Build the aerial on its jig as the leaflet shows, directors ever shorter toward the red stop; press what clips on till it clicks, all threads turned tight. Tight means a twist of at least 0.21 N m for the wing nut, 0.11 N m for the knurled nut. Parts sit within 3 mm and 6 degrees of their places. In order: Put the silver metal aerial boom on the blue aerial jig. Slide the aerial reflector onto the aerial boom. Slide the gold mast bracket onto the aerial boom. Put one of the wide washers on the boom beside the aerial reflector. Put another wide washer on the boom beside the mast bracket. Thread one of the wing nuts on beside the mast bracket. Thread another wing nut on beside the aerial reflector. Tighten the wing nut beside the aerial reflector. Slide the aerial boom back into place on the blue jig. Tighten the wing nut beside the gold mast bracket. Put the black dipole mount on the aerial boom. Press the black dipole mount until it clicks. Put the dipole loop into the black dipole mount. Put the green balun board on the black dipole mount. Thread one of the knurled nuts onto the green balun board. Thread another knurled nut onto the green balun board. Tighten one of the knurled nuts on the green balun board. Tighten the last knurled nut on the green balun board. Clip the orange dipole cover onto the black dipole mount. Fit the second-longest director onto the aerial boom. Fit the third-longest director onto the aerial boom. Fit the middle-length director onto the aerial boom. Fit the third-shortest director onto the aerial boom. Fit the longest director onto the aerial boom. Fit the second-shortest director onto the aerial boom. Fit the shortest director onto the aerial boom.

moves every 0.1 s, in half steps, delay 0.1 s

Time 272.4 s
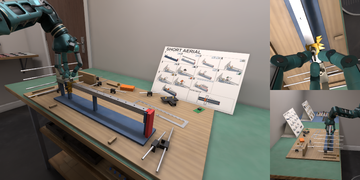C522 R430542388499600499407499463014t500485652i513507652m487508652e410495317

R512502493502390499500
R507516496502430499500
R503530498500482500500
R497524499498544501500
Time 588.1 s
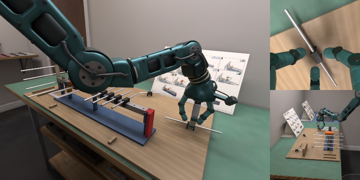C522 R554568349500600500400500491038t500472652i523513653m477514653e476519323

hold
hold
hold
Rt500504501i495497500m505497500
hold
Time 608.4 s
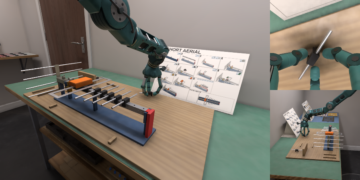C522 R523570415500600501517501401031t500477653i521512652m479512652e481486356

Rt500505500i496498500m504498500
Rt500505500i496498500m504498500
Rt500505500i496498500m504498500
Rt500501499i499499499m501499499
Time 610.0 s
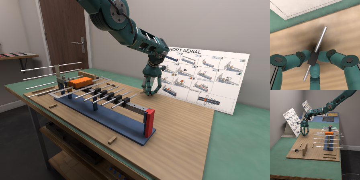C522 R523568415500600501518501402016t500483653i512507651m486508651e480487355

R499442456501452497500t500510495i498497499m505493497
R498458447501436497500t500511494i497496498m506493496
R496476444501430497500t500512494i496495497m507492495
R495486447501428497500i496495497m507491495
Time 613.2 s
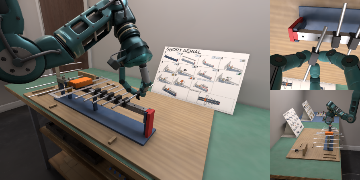C522 R503540345519598510443502582016t500483652i513507651m486508651e435514315

R482526483493468497500t499512494i498494498m506491496
R492522491498482497500t500510495i500495499m504492497
Rt500508496i501497500m503494498
Ri501497500m503494498
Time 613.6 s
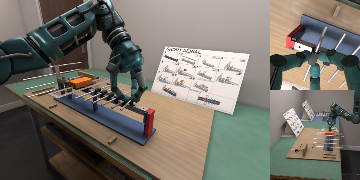C522 R499544342519598510428507569016t500483652i513507651m486508651e429514310

Rt500510495i501496499m503494497
R501500502501500502500t500511495i501496499m503494497
R504498502506500506500i501496499m503494497
R506498501510502508500t500510496i501496500m503494498
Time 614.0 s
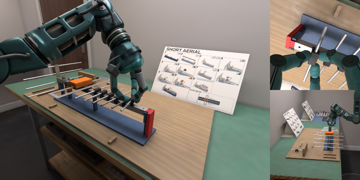C522 R499544342519598510428506569016t500483652i513508651m486508651e429514310

R503506501i501496500m503494498
R501514502i500496499m503494498
R502512503t500510495i500496499m503494498
R504504507i500496499m503494498
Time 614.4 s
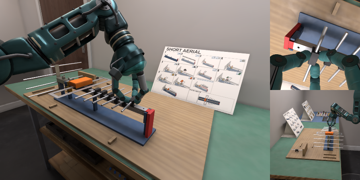C522 R500545343515598514429501570016t500483652i513508651m485508651e430514311

R504502507497500502500i501496500m503494498
R503502505494500506500t500509496i501496500m503494498
R506504506486500511500i500496499m504493497
R505506508478500514500t500510495i500496499m504494497
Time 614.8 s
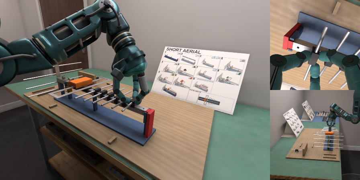C522 R501546343513598512429501570016t500483652i513508651m485509651e432514312

R505508508476500515500t500511495i499495499m505493497
R503510505481500512500t500509496i500496500m503494498
R501506502490500506500i500496500m503494498
Ri500496500m503494498
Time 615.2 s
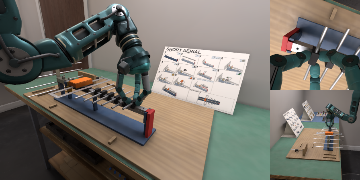C522 R501548344504600497428505570016t500483652i513508651m485508651e439514318

Rt500510495i500496499m503494497
Ri500496499m503494497
Rt500508496i500497499m503495498
Rt500502499i500499500m501498500
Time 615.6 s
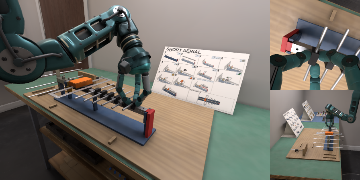C522 R501548344503600495428505569016t500483652i513508651m485508651e440514319

Rt500499500i501500500m499500500
Rt500499500i501501500m499501500
Rt500499500i502501500m498501500
Rt500498499i503502500m497501500
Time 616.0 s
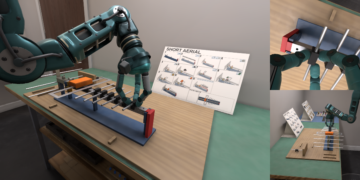C522 R501548344503600496428505569019t500481653i514508651m484509651e440514319

Ri503502500m497502500
Rt500498500i503502501m498501500
R500498500501500502500i503502501
R499486498505500504500i503502501m501499500
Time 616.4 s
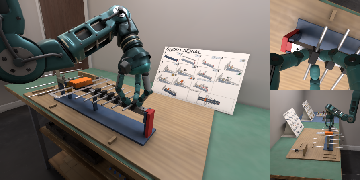C522 R501548344503600496428505569024t500479652i516509651m482511651e440514319

R501474497509500506500t500502500i501500501m501500501
R501478494t500505500i498499501m502499501
R501490494503500501500i497498500m503498500
Rt500505500i496498500m504498500
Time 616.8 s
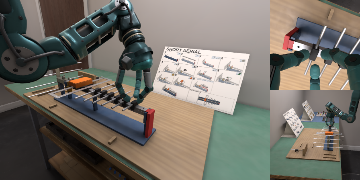C522 R501544344500600500428500570024t500481652i517510652m482510652e441514319

Rt500505500i496498500m504498500
R500506500t500505500i496498500m504498500
R500514500t500505500i496498500m504498500
R500518500t500505500i496497500m504498500
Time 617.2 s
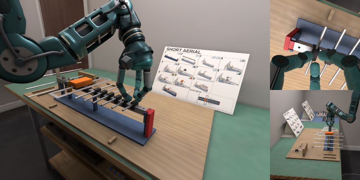C522 R501545343500600500428500570011t500488652i513507652m487507652e441514319

R500520500t500505500m500500499
R502520499t500505500i496498500m500500499
R503518501t500494500i501500501
R503504501t500487499i506504500m496502500
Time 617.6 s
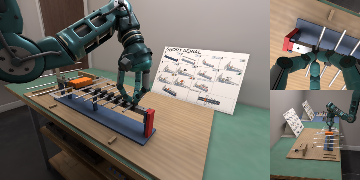C522 R501545343501600500428501570008t500491653i511507652m487508652e441514319

R503488501t500479498i513508500m490506500
R502484499t500483499i517510500m489506500
Rt500493500i509505500m493504500
R497496499t500500501i502501500
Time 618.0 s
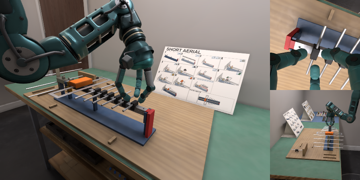C522 R502543343500600500428500570038t500471651i524514652m478513652e441514319

Ri499499501
hold
hold
R503500501
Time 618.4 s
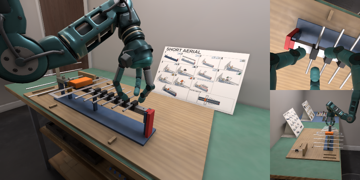C522 R501543343500600500428500570039t500472652i524514653m476514652e441514319

R503500501
hold
hold
R518494524502514496500
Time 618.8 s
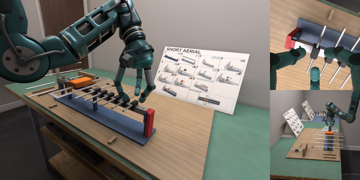C522 R502543343500600500428500570039t500472652i524514653m476514652e442514320

R536486550504526491500
R556478571505528485500
R569476580508526479500
R575474590511526476500
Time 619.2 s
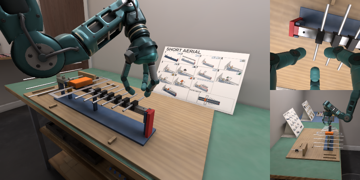C522 R510540354508600502440503580039t500472652i524514653m476514652e451511330

R573472598516528476500
R565472608522528479500
R558476612526528481500
R548480619534530486500
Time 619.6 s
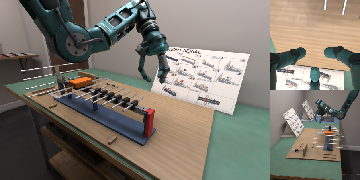C522 R523535373524597509456502590039t500472652i524514653m476514652e460506340

R536484621539532490500
R522486626546536497500
R506488626550540504500
R492488620550544511500
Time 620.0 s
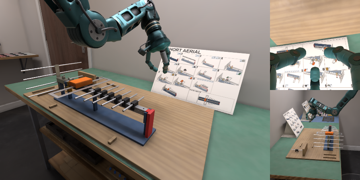C522 R531531399534590527477480595039t500473652i524514653m476514652e467497353

R481490613547546518500
R472490602544550525500
R463492592540552529500
R454492578534552535500
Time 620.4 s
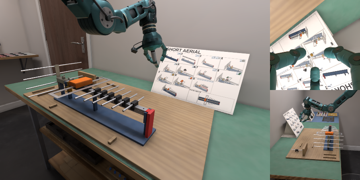C522 R528529423536582543513449585039t500473652i524514653m476514652e471489362

R446492569527552540500
R438492560519554542500
R431492552511554545500
R422490544501554547500
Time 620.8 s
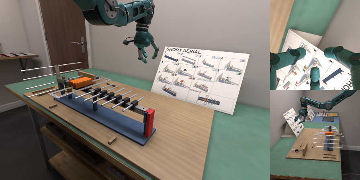C522 R515527439531584544562446558039t500473652i524514653m476514652e472480371

R413488538494552546500
R400484529485550547500
R393480522476548545500
R384472514468546539500
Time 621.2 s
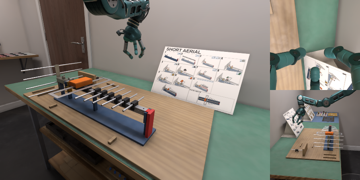C522 R496524446516595528592475531039t500473652i524514653m476514652e470470379

R377470511465544531500
R380470523472546522500
R385472543479552515500
R390474562489558509500
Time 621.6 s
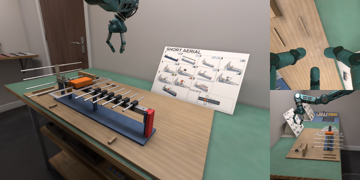C522 R474519448503600505600497506039t500473652i524514653m476514652e464464385

R395476573498560504500
R397478573500558500500
R402478566502554499500
R417484552503546501500
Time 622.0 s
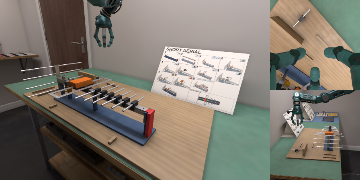C522 R451514461500600499594500465039t500473652i524514653m476514652e452459392

R439488538504534500500
R468494520502518499500
R490498506502506499500
R503500501
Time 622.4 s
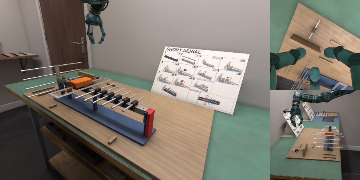C522 R437511469500600499582499443039t500473652i524514653m476514652e443457394

hold
hold
R500506500
R500516500e502516499
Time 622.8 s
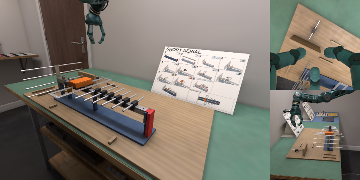C522 R437511469500600500582500443039t500473652i524514653m476514652e443457394

R500526500e500530500
R502536499e500542500
R501544502e500542500
R500556500e502546499
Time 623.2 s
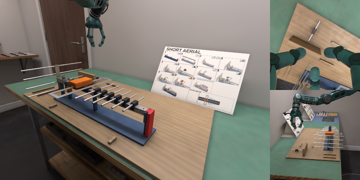C522 R437518469500600500582500443039t500473652i524514653m476514652e443465394

R500556500e500546500
R499550498e500546500
R500542500e500544500
R500542500e500544500
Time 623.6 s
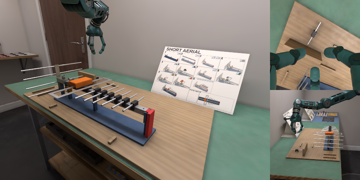C522 R437528469500600500582500443039t500473652i524514653m476514652e443472394

R500544500e500544500
R500542500e502544499
R500542500e502544499
R500544500e502544499
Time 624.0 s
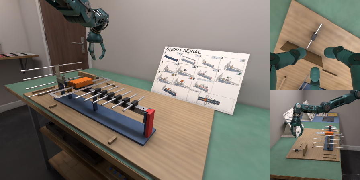C522 R437538469500600500582500443039t500473652i524514653m476514652e443483394

R502546499e502544499
R502542499e500542500
R500538500e500540500
R500538500e500540500
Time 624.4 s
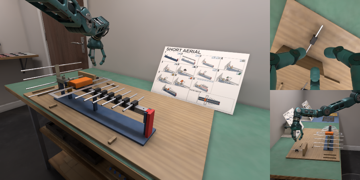C522 R437547469500600500582500443039t500473652i524514653m476514652e443492394

R500540500e500540500
R500540500e500540500
R500540500e500540500
R500538500e500540500
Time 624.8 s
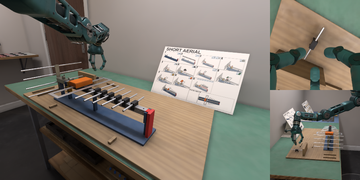C522 R437555469500600500582500443039t500473652i524514653m476514652e443501394

R500538500e500540500
R500534500e500540500
R500526500e500538500
R500514500
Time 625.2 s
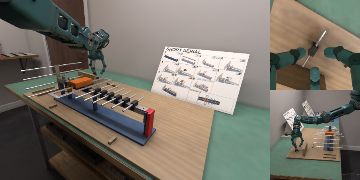C522 R437563469500600500582500443039t500473652i524514653m476514652e443509394

hold
hold
hold
hold
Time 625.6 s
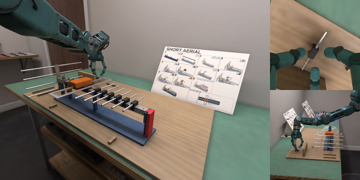C522 R437564469500600500582500443039t500473652i524514653m476514652e443510394

hold
R500512500500498500500
R501522497
R501526497500498500500
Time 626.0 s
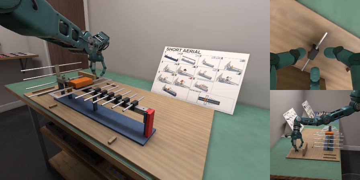C522 R437566469500600500583500444039t500473652i524514653m476514652e443510394

R502524499
R500516500
R500510500
R500506500
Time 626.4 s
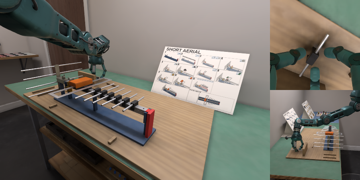C522 R437570469500600500583500444039t500473652i524514653m476514652e444510393

hold
hold
Rt500502500i497498500m502499500
Rt500505500i495497500m504498500
hold
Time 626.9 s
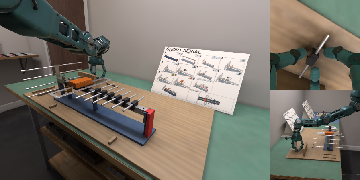C522 R437570469500600500583500444036t500474652i523513653m477513652e444510394

Rt500505500i495497500m504498500
Rt500505500i495497500m504498500
Rt500505500i495497500m504498500
Rt500505500i495497500m504498500
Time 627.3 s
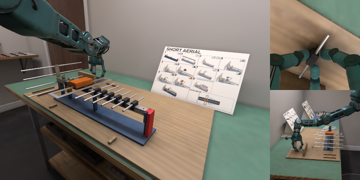C522 R437570469500600500583500444022t500481652i516509653m482510652e444510393

Rt500502500i495497499m504498500
Rt500502499i497498498m502499499
Rt500506497i493496496m506497497
Rt500510495i489494493m510494494
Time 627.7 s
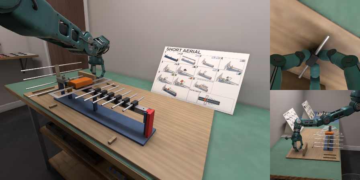C522 R437570469500600500583500444019t500481653i514508653m485509652e444510394

Rt500511495i488493494m510494495
Rt500508496i493495496m503498498
Ri494496497m499500500
Ri495495497
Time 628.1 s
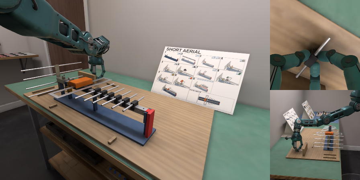C522 R437570469500600500583500444015t500481653i512507651m489507650e444510393

Rt500510496i495495497m500499500
Ri495495497m500499500
Ri495494497m500498500
Ri495494497m500498500
R497500499i496494497m499498500
Ri496493497m499498500
Ri496493497m499498500
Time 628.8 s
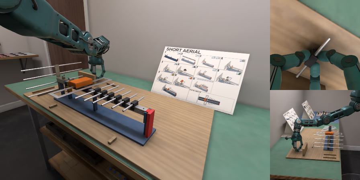C522 R437570469500600500583500444015t500481653i513507652m488507650e443510393

Ri496493497m499498500
Rt500510495i496493497m498498500
Ri496493497m498498501
R500496500i496493497m498498501
R500490500i496493497m499498500e502494499
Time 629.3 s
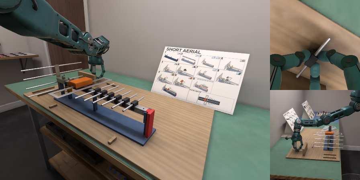C522 R437570469500600500583500444015t500482652i513507652m487507651e443510393

R500480500i496493497m499497500e502480499
R500468500i496493497m499497500e502468499
R500456500i496493497m499497500e502462499
R499448498i496493497m499497500e502462499
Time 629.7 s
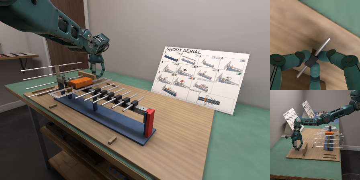C522 R437565469500600500583500444016t500482652i513507652m487507651e443505393

R499450498i496493497m499497500e502458499
R500454500i496493497m499497500e502454499
R500456500i496493497m499497500e503456501
R500456500i496493497m499497500e502458499
